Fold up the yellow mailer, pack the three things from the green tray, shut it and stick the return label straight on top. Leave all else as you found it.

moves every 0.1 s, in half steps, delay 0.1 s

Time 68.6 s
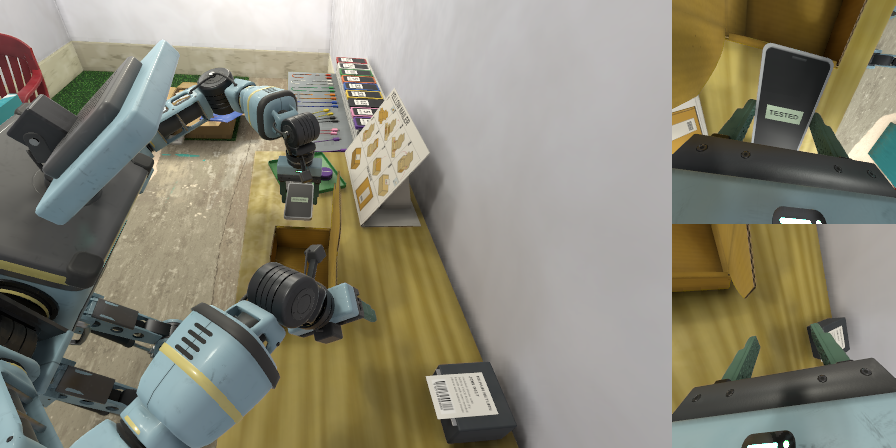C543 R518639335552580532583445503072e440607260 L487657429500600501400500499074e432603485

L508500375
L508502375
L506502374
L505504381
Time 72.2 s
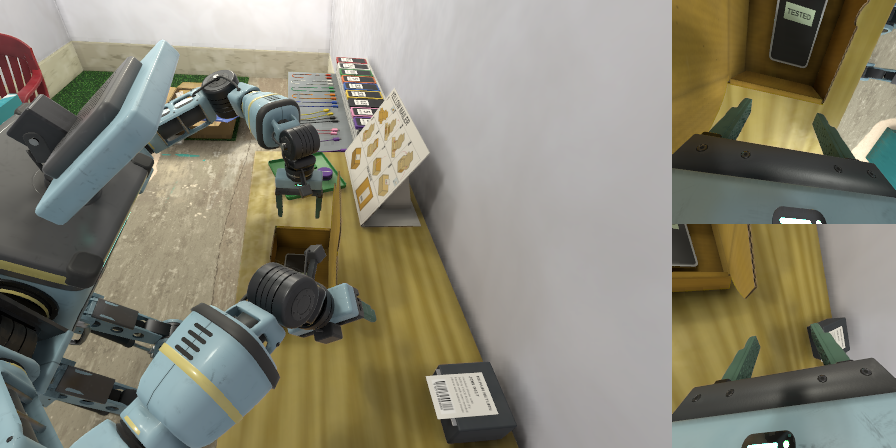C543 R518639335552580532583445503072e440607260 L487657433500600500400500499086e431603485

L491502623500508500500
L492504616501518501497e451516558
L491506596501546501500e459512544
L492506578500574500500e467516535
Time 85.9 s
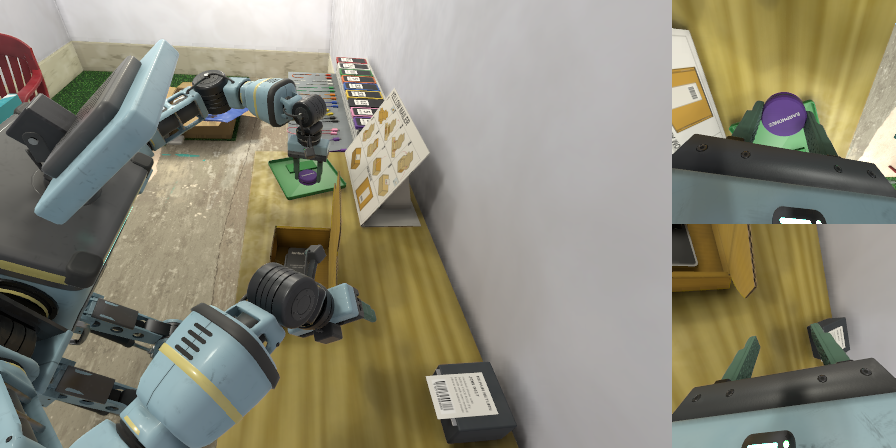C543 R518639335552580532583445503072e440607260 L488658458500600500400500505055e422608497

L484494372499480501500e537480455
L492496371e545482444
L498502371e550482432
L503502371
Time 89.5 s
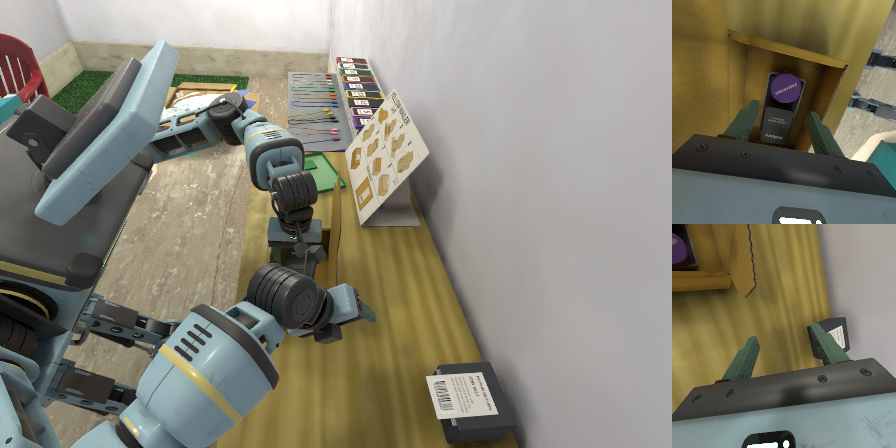C543 R518639335552580532583445503072e440607260 L490657388503600497400503499067e445602453

L500484602490502488500
L500488605490502488500e456496607
L500488602491502489500
L500486602491502489500
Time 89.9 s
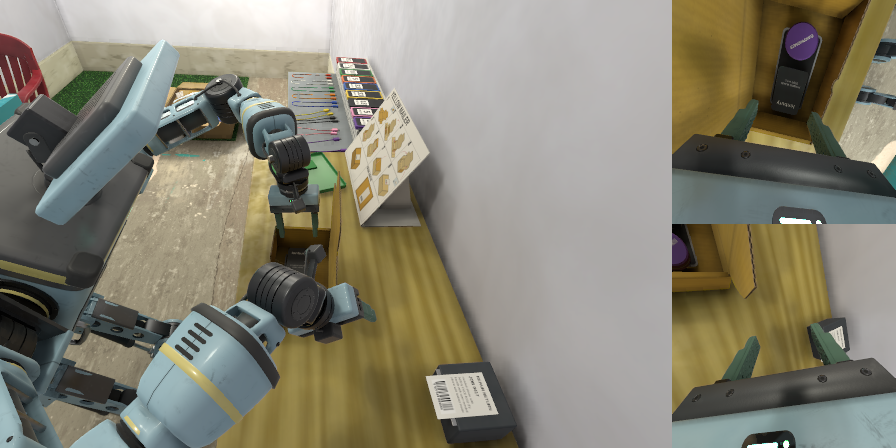C543 R518639335552579532583445503072e440607260 L489654411513599490401513500070e436601477

L500488602490502488500
R500500503 L503488602490500488500
R503500508 L514484599488500486503
R509498517 L532478591490502482500
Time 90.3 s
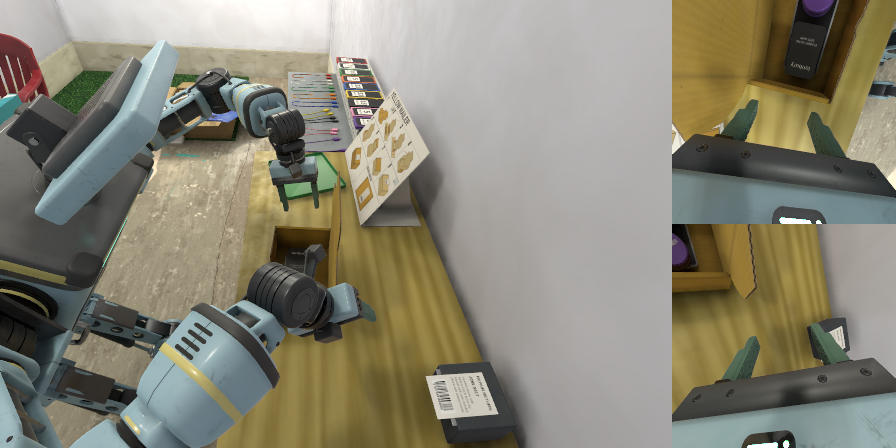C543 R518639336552580532583445503072e441607261 L491650435524595480403524499073e424606495

R512498522501502499500 L560470568488504472500e467514535
R513498526501504499500 L586464543489504462500e485510516
R513500526 L603460523489504459500e506514500
R515500525 L605462511489504462500e519512488
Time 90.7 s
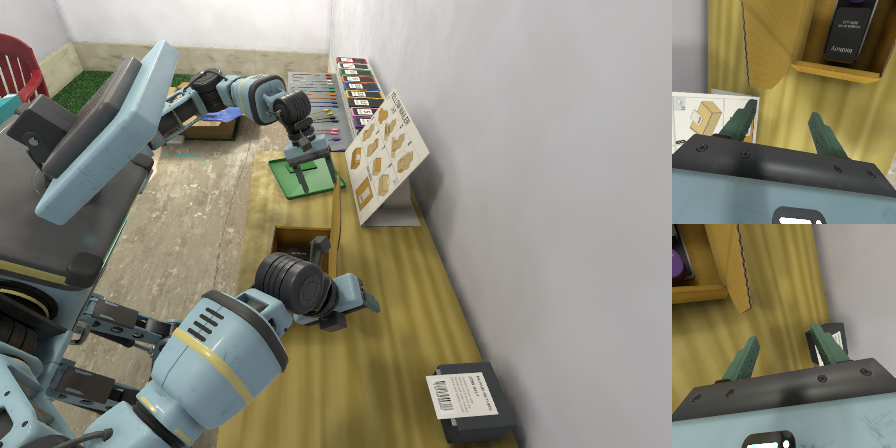C543 R521639342553579531583444501072e444606265 L510642444547584472413549499073e420610500

R513500524 L593476494494504475500e535506472
R512500519 L574490482e544502459
R507500510 L542498482500500497500e532500469
L514500491e510500490
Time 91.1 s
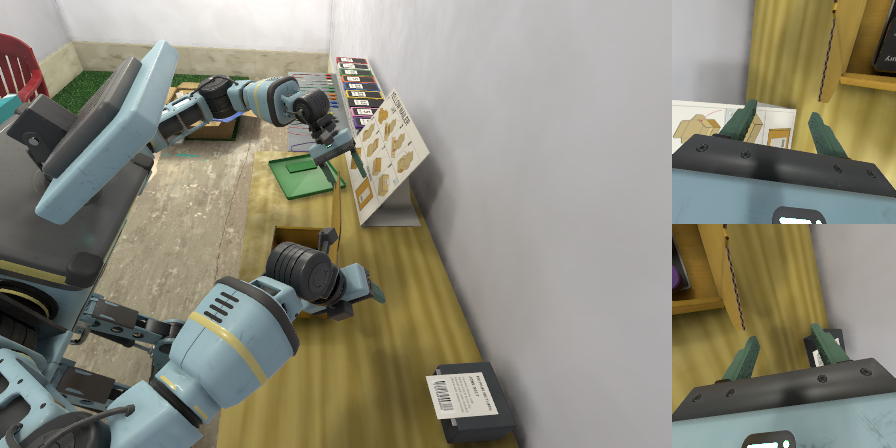C543 R523639345552579531583444501072e446605269 L523640442552579469417555500073e427610493

L501498499e501500499
Le501498499
hold
hold
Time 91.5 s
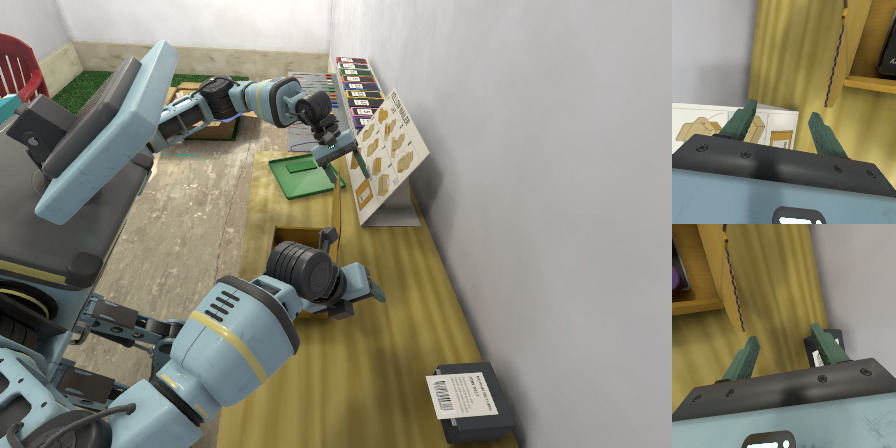C543 R523639345553579531583444501072e446605269 L523640442553579470417556499073e427610493

R500500511 L501502487
R498500523 L501500479
R491500524 L492500479
R485500519500502500500 L483500486
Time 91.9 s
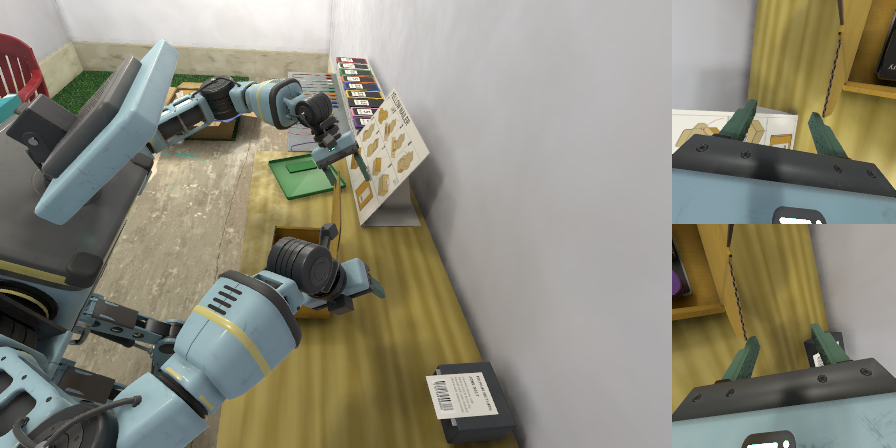C543 R522639349553579531583444501072e447605271 L522640438553579470417556500073e428610492

R474498513 L471500490
R464498512 L464500488
R458498518 L461500480
R457496525 L460498473
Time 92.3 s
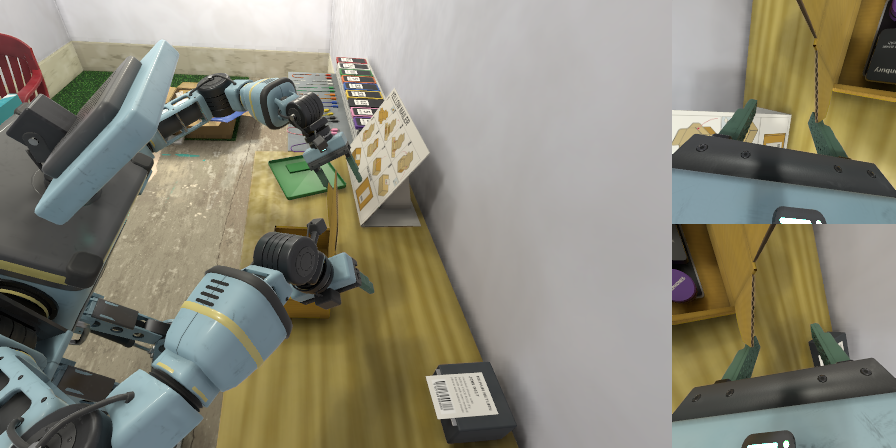C543 R514639351553579530583444501072e446603270 L515640436553579470417556500073e425609495

R460494534506498500500 L461496463494502500500
R464494538508496500500 L466496463492504500500
R473494543516492501500e500500500 L476494458484510502500
R483494547523486502491e501510496 L483494454479514502491
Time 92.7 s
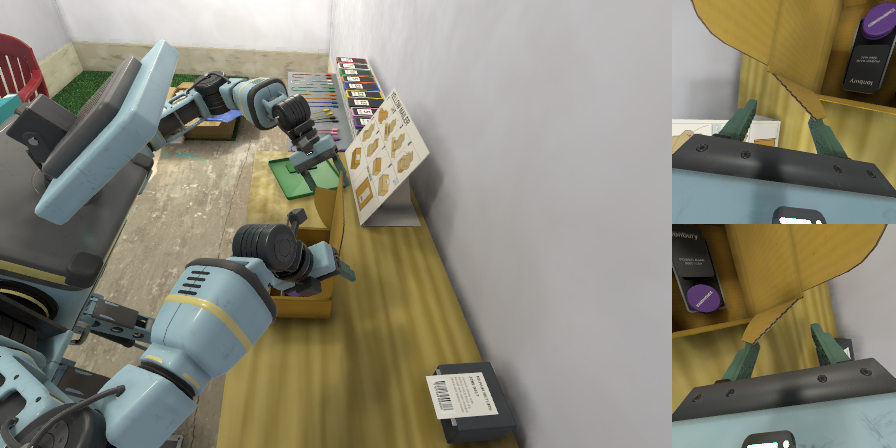C543 R508638358552577537583444501072e446603270 L509639429552578464417555500073e423610497

R488502539520484511500 L490500461480514509500
R491510524515486519485 L492508473484514517491
R492514520512486522500 L492512479485514522500e519510485
R492514520513486524484 L492514479485514524484e518508484
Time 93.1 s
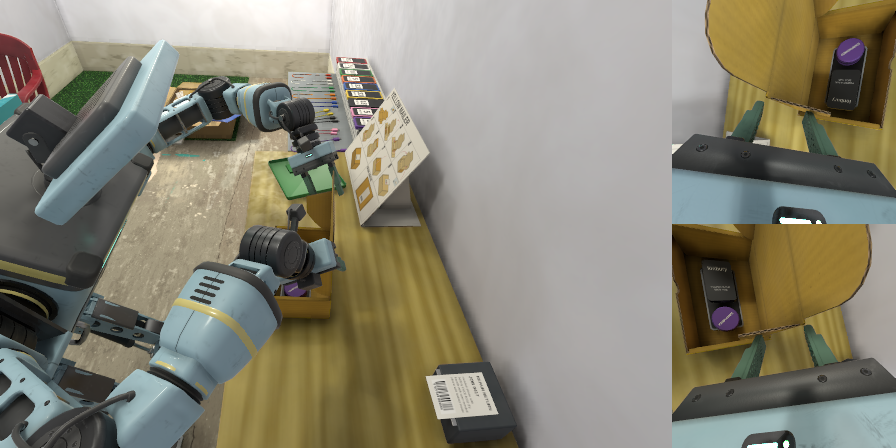C543 R506639365538577551588454504054e448607271 L507640422539577449411546503055e426613496

R495518526521490533500 L496516475480510533500e530518474
R500520533528496543481 L502518469471506542481e537528466
R507520534532498547500 L510518469466502545500e543536461
R511518527532500544482 L513516474467500543482e541538459
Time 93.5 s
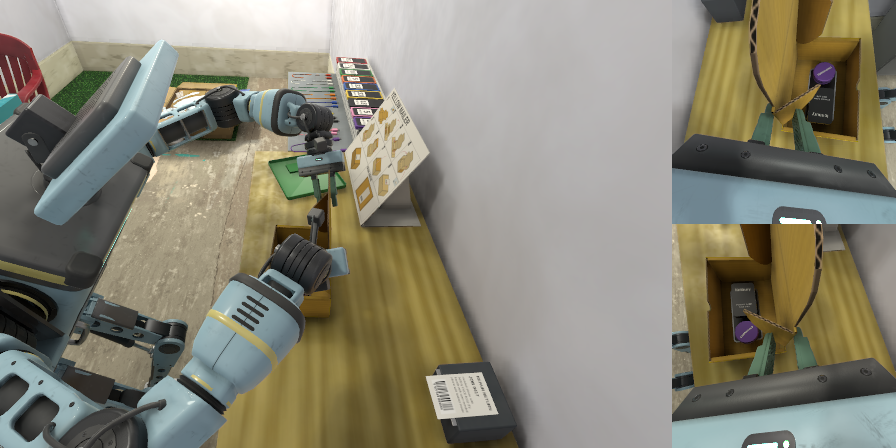C543 R506642370513573567598480502022e452616274 L507644417514573433402520501023e433618489

R513514518529500536500 L516510483471500536500e533534462
R516512509523500528500 L517508491475500526500e527524468
R509508505513500515497 L511506494486500515497e511516483
hold
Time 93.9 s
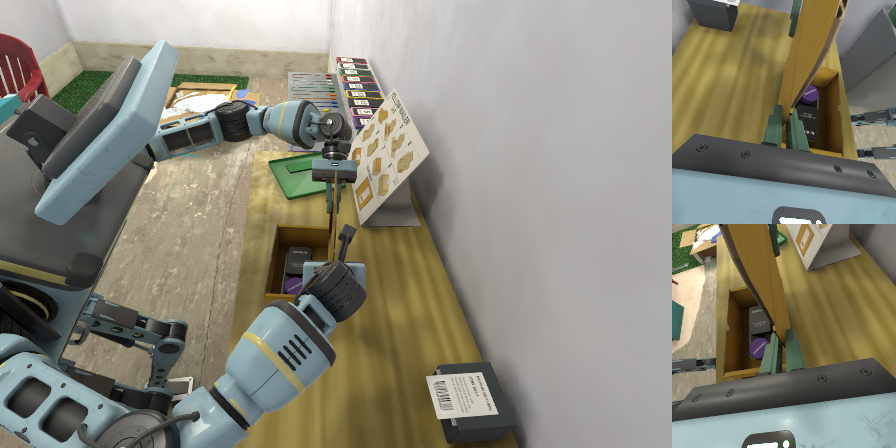C543 R509643372500561579600500501005e455623277 L510644415500562421400500501007e438623482

L500506497499498501500
hold
hold
R490504502495500506521 L493504499506498505520
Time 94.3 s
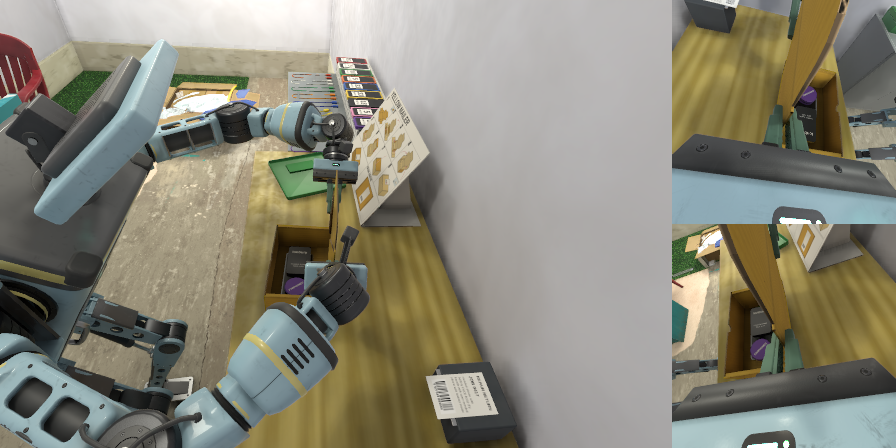C543 R509643372499561579600500501005e455623277 L509644415499561421400500501006e438623482

R480502498490500507540 L482500502510498510540
R474494492486502503536 L475496506514498505538
R474488489483502498540 L473490511517498500540
R474484489482500496530 L475486512518498495532
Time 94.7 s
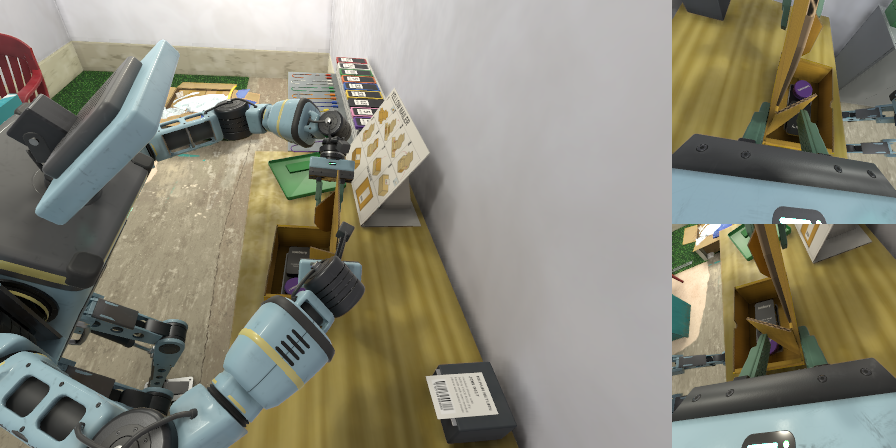C543 R504642371498568573600503501055e454619276 L505644416498568427400497500053e436620485

R478486485480500498519 L476486513518500498521
R485490483484500499500 L483488515514500500500
R491492486489500500490 L493490513511500500490
R500496492 L500496508
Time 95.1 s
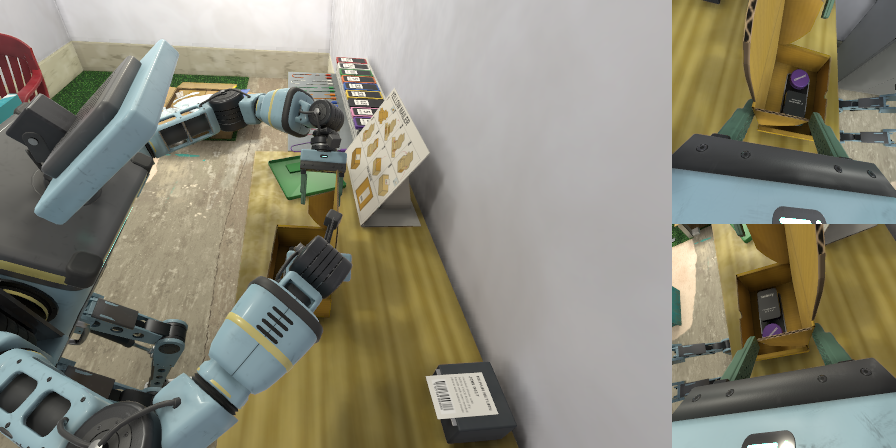C543 R500639368499576564600502500065e453614276 L501641419499576435400498499067e434615486

R504498498499500501486 L503498503501500501480
R507502498 L506502503
R506504500500498497500 L506504500501500499500
R499508501500502486500 L500508500501498487500
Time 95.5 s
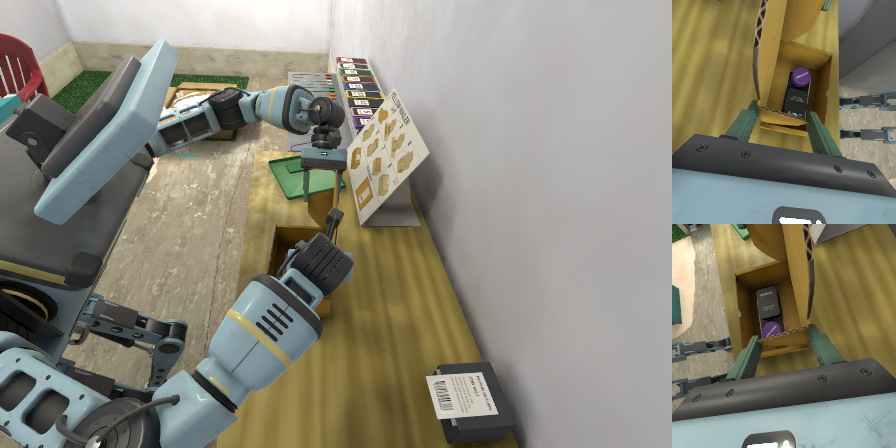C543 R501639368499576564600501500064e453614276 L502640419500576436400499499064e435615486

R490512502501506473500 L489514500499494475500
R482518502500508462500 L482520499499492463500
R482522502502510455500 L479526499499490458500
R483526500503508453500 L482530499499490455500e444516557
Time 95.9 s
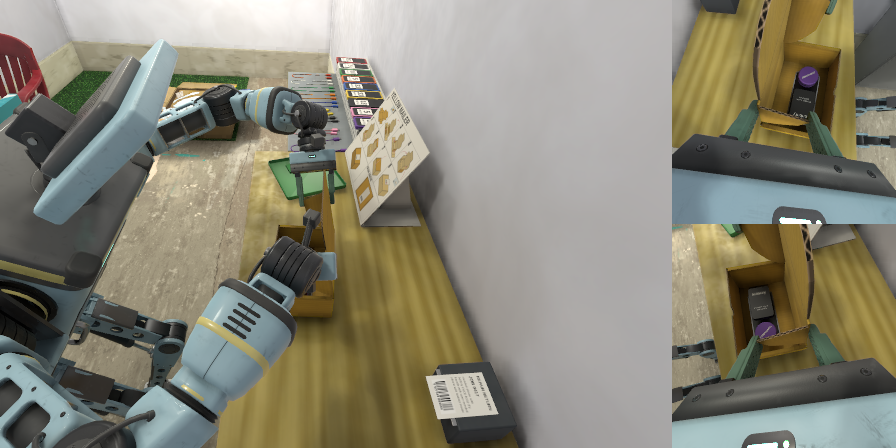C543 R497642368526572564596471493064e448613267 L498644419527572436405529493064e425617497

R484530499503506453500 L483532500497492456500e446514548
R486532500500504453500e478500468 L487536502500494456500
R487534499500502453500 L489538503500498456500
R490536499500500456500 L493538504500498459500
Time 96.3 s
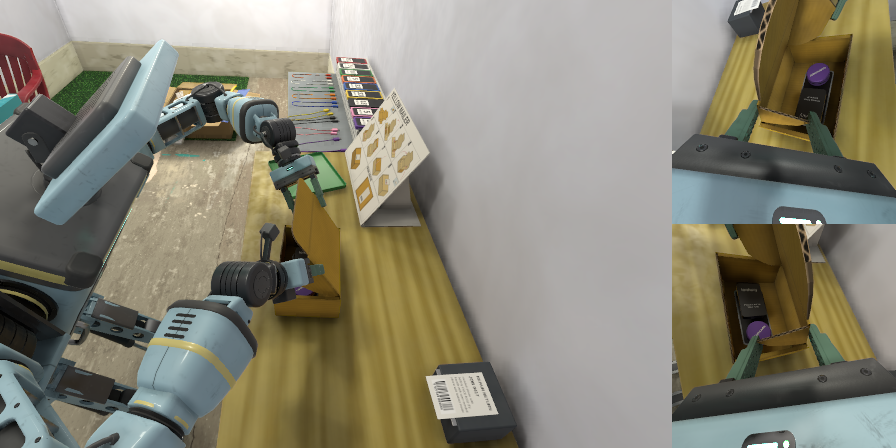C543 R494648369548560564582444491064e443614261 L495649418549559436418557490064e414621507

R493534499500500459500e500562483 L494538503500498462500e482514513
R496522499501500473500 L497526503501498476500
Le493514504
hold
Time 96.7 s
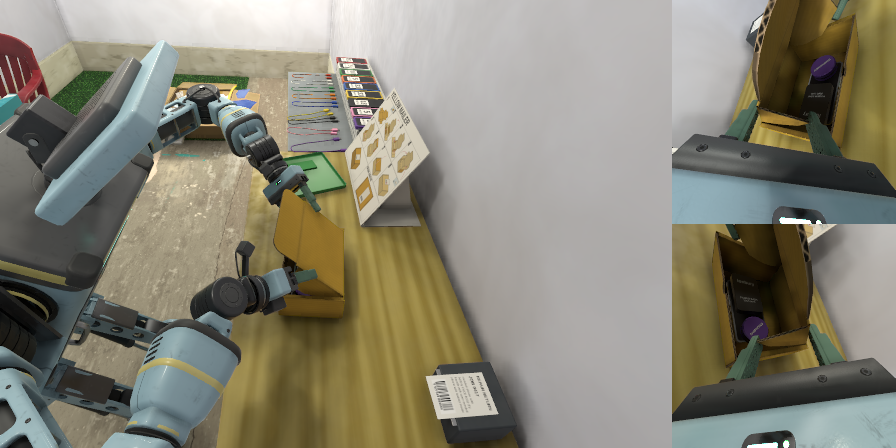C543 R493652369559549564569429491064e443623259 L494653418560547436432573490064e410625510

L502508504
L500508503
hold
L502506504500500506512
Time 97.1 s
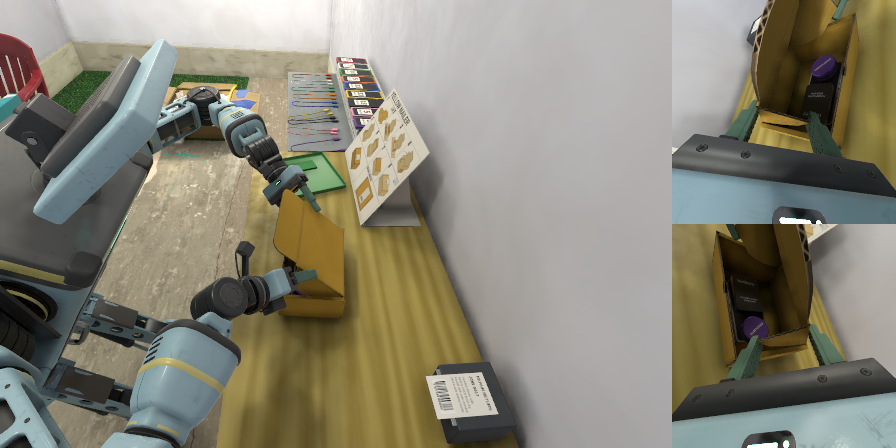C543 R493653369559549564569428491064e443622259 L494653418560548436432573490065e410625510

L504506504502502504500
L507500504503504503505
L503496517508508497500
L500490535513510493500
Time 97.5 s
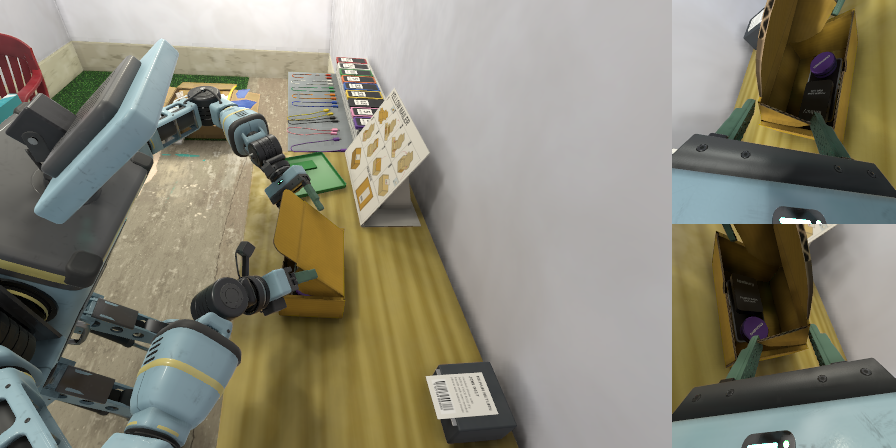C543 R493653368559549564569428491064e443623259 L495654420558550435432573495077e410625510

L500474547520500499500
L504458545526490508503
R500502500 L509450525525486523500
L513452504519488538500
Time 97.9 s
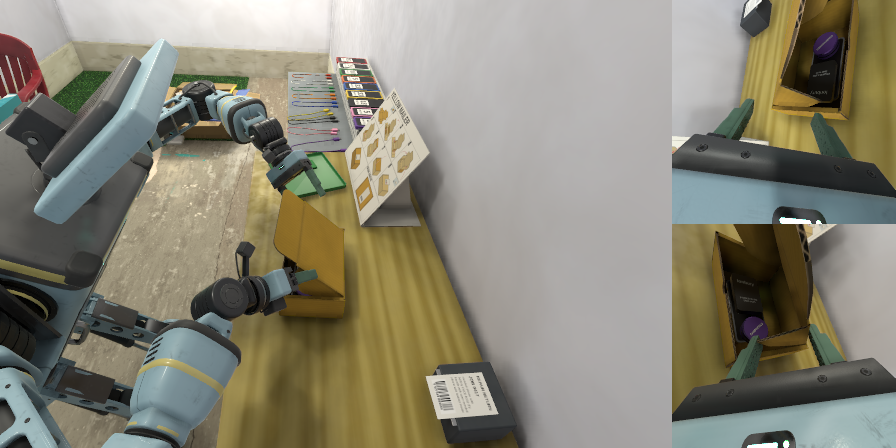C543 R493653368559549564569428491064e443623259 L496646429556563447427568504080e409619510

L513450493515490545500e558434447
L511450491514490546503
L511450491514490546500
L510452487514490546500
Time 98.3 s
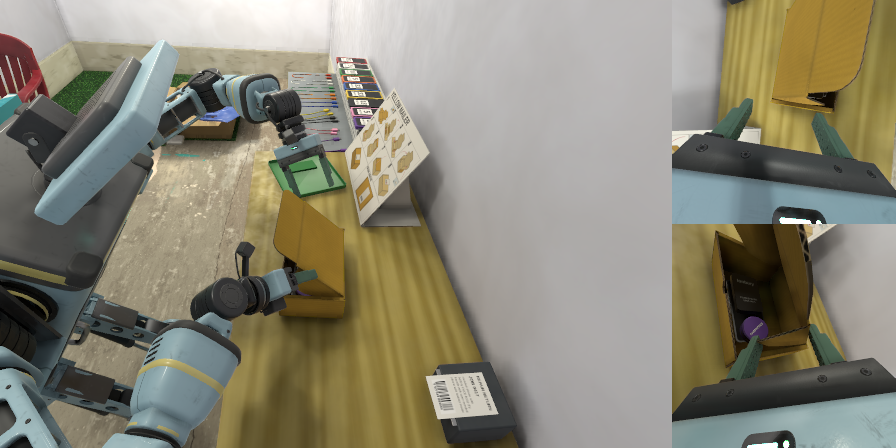C543 R493653368559549564569428491064e443623259 L498635427534584458408539503083e422606497

L508460474518492545500
L506470456522492540500
L502486433525494535500
L499504419526496528500
